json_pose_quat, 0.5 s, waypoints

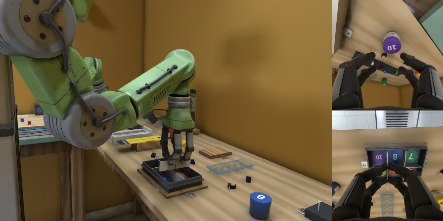R 315 -102 70, -1 0 -100, -2 100 0, 0, tips 19 -6 145, 18 6 145, -18 5 146, -18 -6 146. L 291 470 80, 35 29 -89, -63 78 0, 55, tips 18 36 147, 18 -35 146, -18 -35 146, -18 35 146. Base. Camera -37 -668 333, 48 86 -19, 88 -48 4
{"right": {"position": [0.315, -0.102, 0.070], "rotation": [0.003, 0.008, -1.000, 0.000], "gripper": 0.000, "thumb": [0.019, -0.006, 0.145], "index": [0.018, 0.006, 0.145], "middle": [-0.018, 0.005, 0.146], "ring": [-0.018, -0.006, 0.146]}, "left": {"position": [0.291, 0.470, 0.080], "rotation": [0.221, -0.326, 0.916, 0.078], "gripper": 0.055, "thumb": [0.018, 0.036, 0.147], "index": [0.018, -0.035, 0.146], "middle": [-0.018, -0.035, 0.146], "ring": [-0.018, 0.035, 0.146]}, "base": [0.000, 0.000, 0.000]}

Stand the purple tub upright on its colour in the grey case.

{"right": {"position": [0.316, -0.102, 0.062], "rotation": [0.001, 0.013, -1.000, -0.005], "thumb": [0.019, 0.013, 0.134], "index": [0.018, -0.022, 0.127], "middle": [-0.018, -0.025, 0.126], "ring": [-0.018, 0.023, 0.127]}, "left": {"position": [0.285, 0.473, 0.070], "thumb": [0.018, 0.035, 0.146], "index": [0.018, -0.036, 0.146], "middle": [-0.018, -0.036, 0.146], "ring": [-0.018, 0.036, 0.146]}}
